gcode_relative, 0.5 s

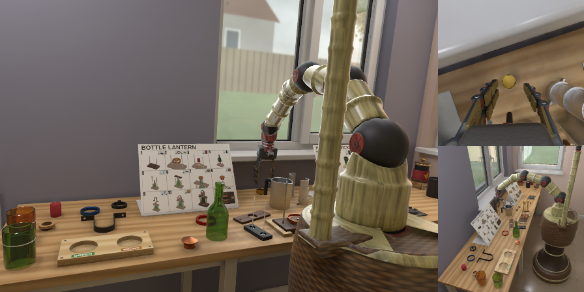R 826 -119 81, 17 -4 -98, -22 -97 0, 63. Base. Camera -526 600 486, 93 -32 -16, -32 -95 6

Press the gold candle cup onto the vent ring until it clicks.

G91 G1 X4.5 Y4.7 Z-19.4 A0.1 B0.0 C0.5 S62.5
